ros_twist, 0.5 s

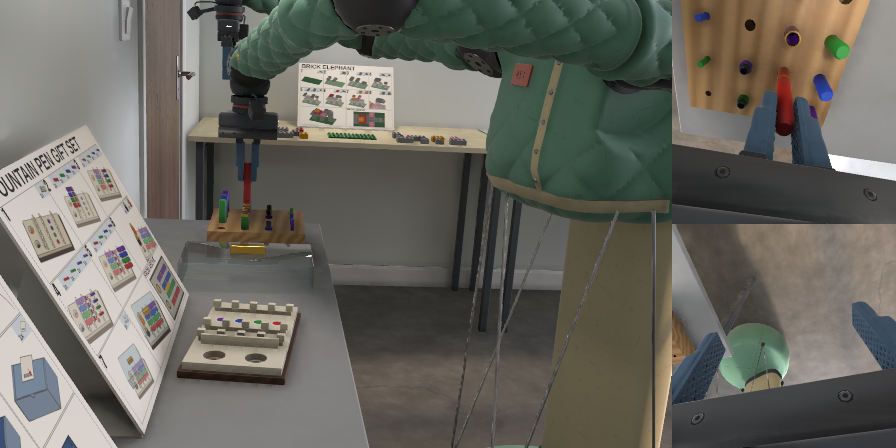R 550 -632 306, 0 0 -100, -34 -94 0, 110. L 621 -265 136, 0 0 -100, 92 -38 0, 14. Camera 1089 1123 422, -42 -87 -25, -91 42 5

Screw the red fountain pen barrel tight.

right_twist: {linear: {x: 0.001, y: 0.000, z: 0.000}, angular: {x: 0.00, y: 0.00, z: 0.00}}
right_gripper: {position: 0.110}
left_twist: {linear: {x: 0.001, y: -0.001, z: -0.004}, angular: {x: -0.01, y: 0.00, z: -1.80}}
left_gripper: {position: 0.000}
